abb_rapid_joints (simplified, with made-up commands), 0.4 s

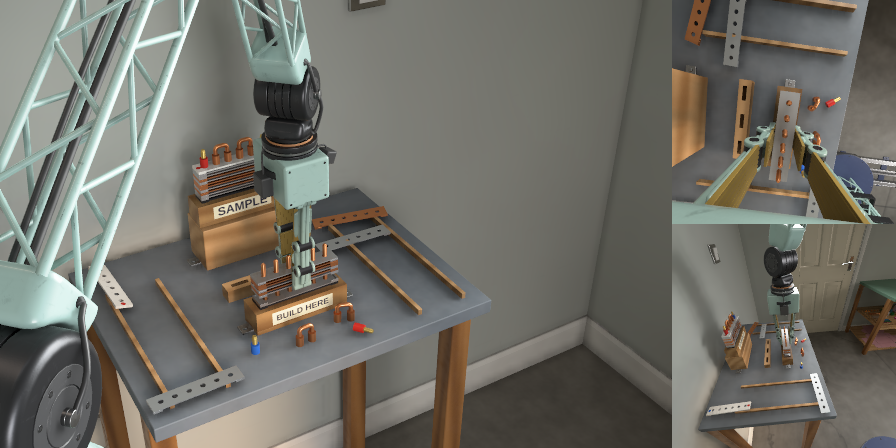R joints 46 51 107 0 22 -136, 554 -545 893, 0 0 -100, -100 0 0, 31. Torso joints 245. Base. Camera -597 18 1795, 74 -41 -53, -49 -87 -1
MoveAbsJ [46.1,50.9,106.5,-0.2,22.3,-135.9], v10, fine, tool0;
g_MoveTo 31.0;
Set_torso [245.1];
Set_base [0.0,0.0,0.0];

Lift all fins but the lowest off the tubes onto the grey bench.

MoveAbsJ [46.1,50.0,106.5,-0.1,23.4,-136.0], v30, fine, tool0;
g_MoveTo 22.2;
Set_base [-0.1,0.0,0.0];
